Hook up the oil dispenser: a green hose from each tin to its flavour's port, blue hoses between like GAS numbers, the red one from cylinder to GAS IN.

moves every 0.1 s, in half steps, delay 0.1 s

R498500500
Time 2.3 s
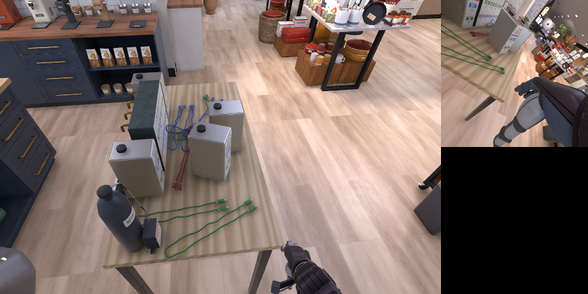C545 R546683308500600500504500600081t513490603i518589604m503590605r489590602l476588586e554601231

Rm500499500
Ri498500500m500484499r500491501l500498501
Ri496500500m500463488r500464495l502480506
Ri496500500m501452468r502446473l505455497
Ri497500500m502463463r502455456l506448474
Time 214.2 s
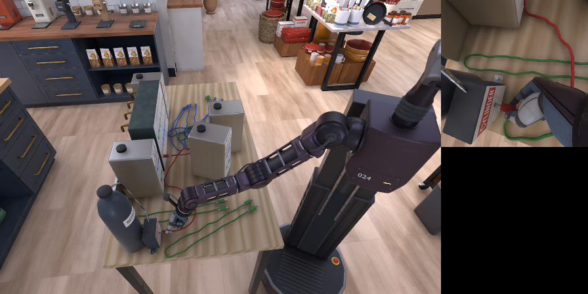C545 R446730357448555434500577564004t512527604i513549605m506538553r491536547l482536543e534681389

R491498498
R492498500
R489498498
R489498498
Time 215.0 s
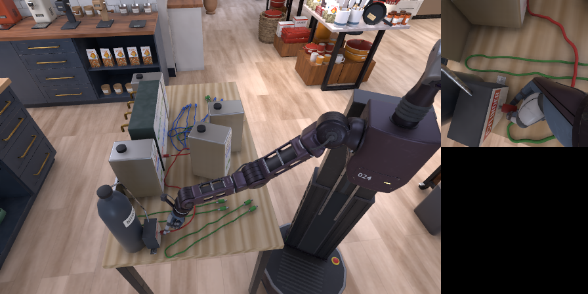C545 R443730358448555434500577564004t509528604i513549605m506538553r491536547l482536543e531678387

R500496498t506527488i505473486m500499501
R504496499t505514495i503487494m499500503r500498502l501498502
Rt504499500i500503500m500497506r500497505l501498505
Rt503493500i499509500m500499505r500498508l501498506
Rt503492500i498509500m500500505l500499505
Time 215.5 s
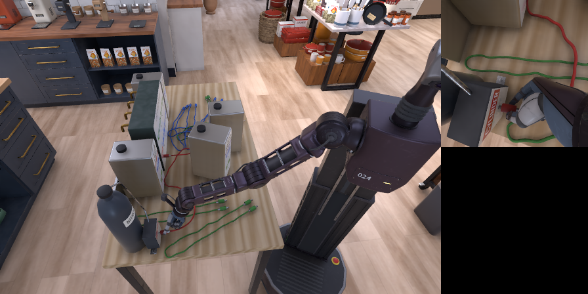C545 R444730357448555434500577564004t510527604i515551605m505537555r491534549l482534545e532679387

Rt502492501i498507500m500500502r500501503l500499505
Rt500497501i499503500m500500502r500500501
Ri500499500m500500502r500500501
Rt499501500
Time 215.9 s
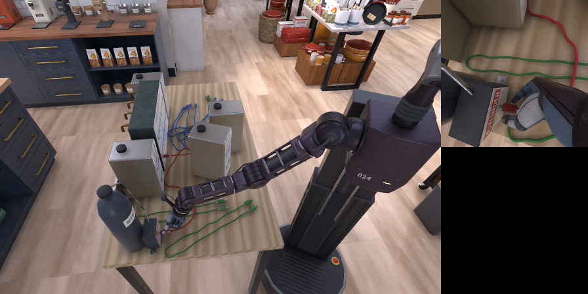C545 R443730357448555434500577564016t513519605i512560605m506536560r492534555l482532551e532679387

Rm500500502
hold
hold
hold
Rl500501499
hold
hold
hold
Rl501500499
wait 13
Rl500500501
hold
hold
R510500500501496504500l499500500
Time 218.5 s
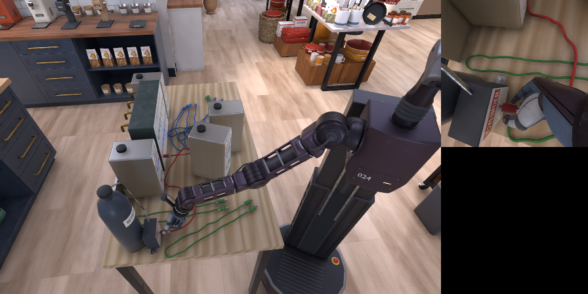C545 R443730357448555434500577564014t512520605i513558605m506536562r492534556l483533550e532679387

R518502501501494506500e516514521
R525502501500494508500
R525502503500494508500
R519502503
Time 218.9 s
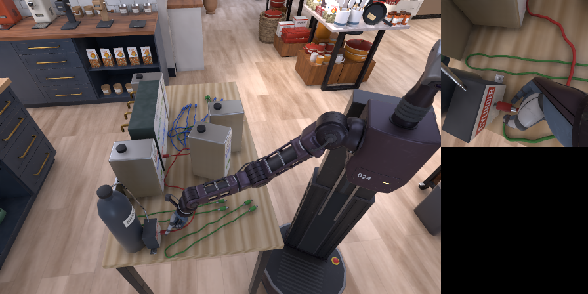C545 R447730358448553433495576564014t512520605i513558605m506536562r492534556l482533550e535682390

R510500500498498502500
hold
Rl501500500
hold
hold
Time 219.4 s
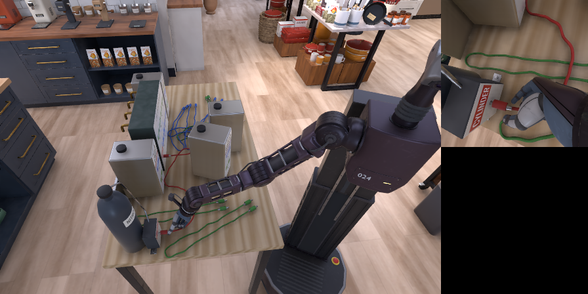C545 R448731358449552432492577564014t512520605i513558605m506536562r492534556l482533550e538684392

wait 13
Rl500500499
hold
Rt500505500i500495500
Rl500500501
Rt500505500l500500501
Rt500505500i500495500
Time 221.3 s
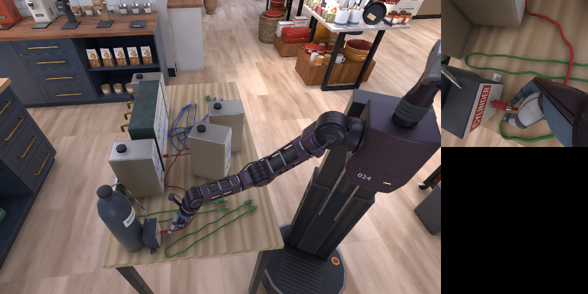C545 R448731358449552432492577564009t512524605i513554605m506536562r492534556l482533550e538684392

Rt500505500i500495500
Rt500505500i500495500
Rt500505500i501495500
Rt500505500
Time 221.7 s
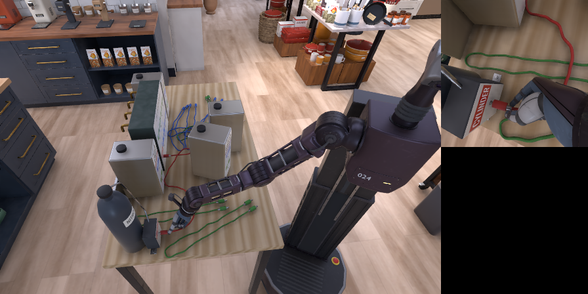C545 R448731358449552432492577564001t513529605i513550606m506536562r491534556l482533550e538684392

Rt500505500i500500499
Rt501506498i501493498
Rt502518493i503480492m500500498r500500498l500500498
Rt504527486i506470485m500500497
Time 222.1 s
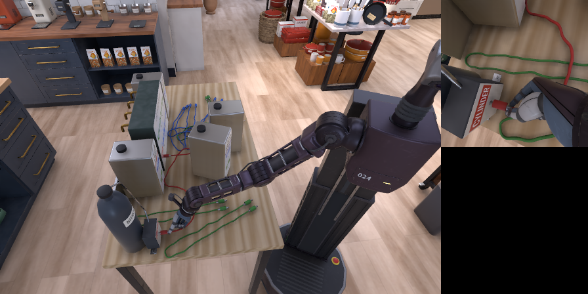C545 R448731358449552432492577564000t513532605i513549606m506536562r491534556l482533550e538684392

R500500498t504531483i506468482r500500497l501500498
R496498499m500500497l501501498
R496498499m500500497r500500498
Rr500500498l500500498
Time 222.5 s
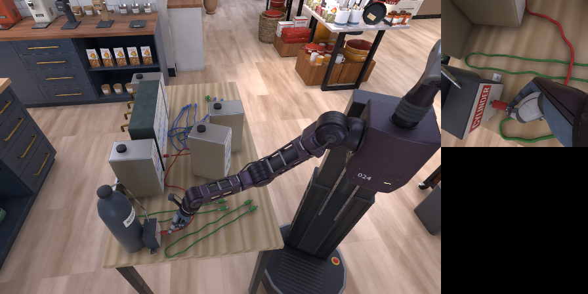C545 R448731358449552432493577564000t512533605i513547606m506537559r492534553l482533547e537683392

Rm500500497r500500498l500500498
hold
Rm500500497r500500498l500500498
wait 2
Rm500501498r500501498l500501499
hold
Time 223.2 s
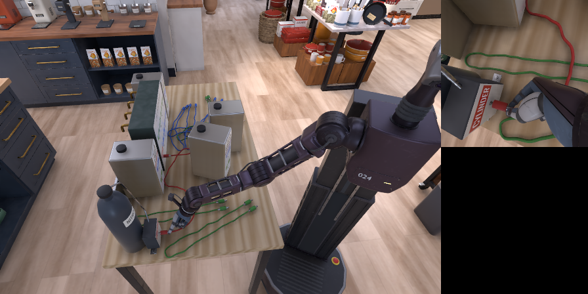C545 R448731358449552432493577564000t512533605i513547606m506537554r492533550l482533544e537683392

R495494497
R493490495
R489488494
R486490492r500501499l500501499
R484492493
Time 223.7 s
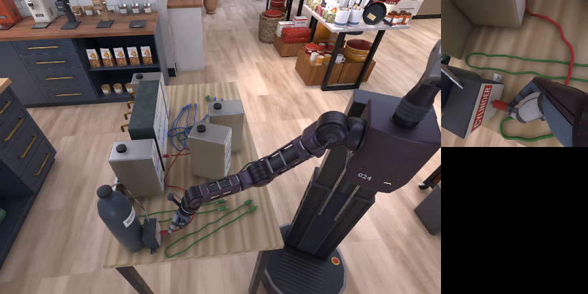C545 R448730358449552432493577564000t512533604i513547606m506538553r492534548l482534544e537683392

R482492493
R482492491
R482492491
R482492489
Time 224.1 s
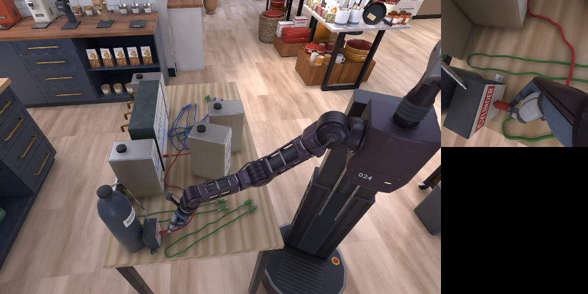C545 R447730358449553432493577564000t509534604i513548606m506538553r492535547l482535543e535682391

R481490487
R481490487
hold
hold
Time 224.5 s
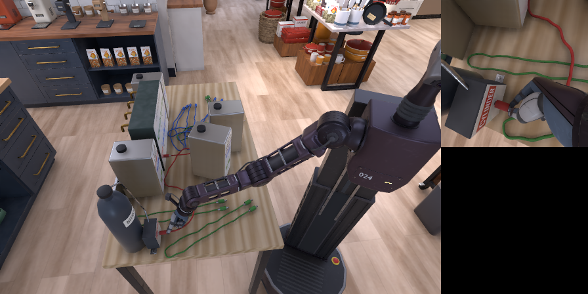C545 R446729357449553432494577564000t509534604i513548606m506538553r492535547l482535543e534681390

R488494490
hold
hold
R495496493
R503496495
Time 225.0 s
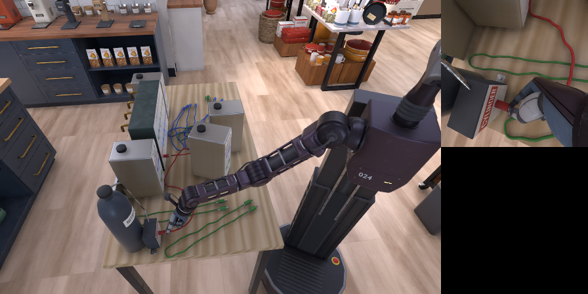C545 R446729357449553432494577564000t509534604i513548606m506538553r492535547l482535543e534681390

R510498498
R514500499
R510500500
R504498499
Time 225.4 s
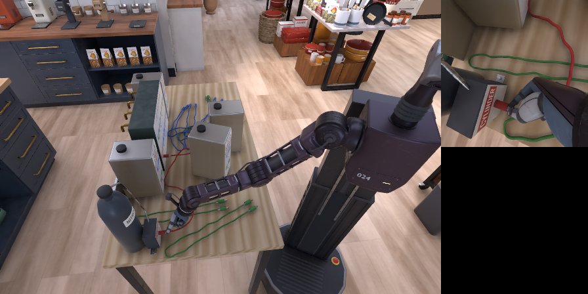C545 R446729358448552432493577564000t510534604i514547606m506538553r492535547l482535543e536683392

R500496498
R495496497t506529485r500501500
R497498496t505520490i504477488m500500502r500500501l500500501
R502498498t504501498i501496497m500499506r500499503l501498504
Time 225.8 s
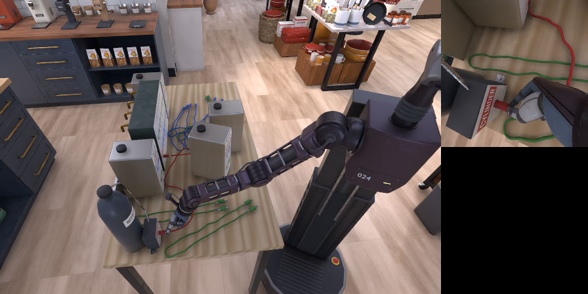C545 R446729358449552432493577564000t510534604i514547606m506538553r492535547l482535543e536682391

Rt503488500i499509499m500500506r500499505l501497505
R504498499t503486500i499512499m499499507r500499504l501498506
R506498499t502486501i499512500
R508500500t500493500i499507500r500500502l500500503
